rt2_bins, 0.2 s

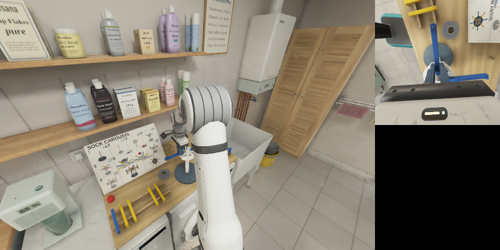R 558 -75 1115, 0 1 -100, 99 14 0, 11. Base. Camera 7 114 1658, 78 -34 -52, -40 -92 0

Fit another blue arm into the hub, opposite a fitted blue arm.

0 128 128 124 128 128 128 255 128 128 128
